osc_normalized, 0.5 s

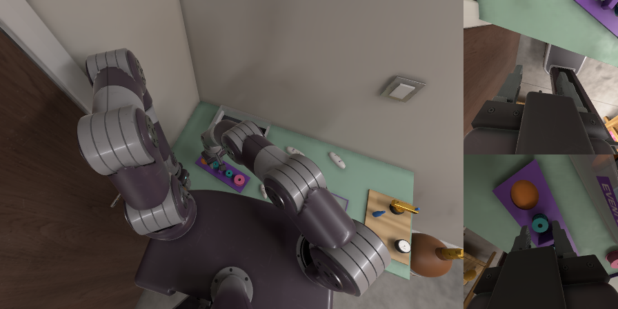R 363 189 833, 1 1 -100, 79 -62 0, 41. L 202 281 926, 0 0 -100, -1 -100 0, 63. Base. Camera 2 19 1722, 42 11 -90, 25 -97 0

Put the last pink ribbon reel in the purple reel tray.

[0.039, -0.458, 0.407, -0.003, -0.005, -0.241, 0.12, 0.055, -0.095, -0.008, -0.004, 0.003, 0.021, -0.34, 0.000, 0.000, 0.000]
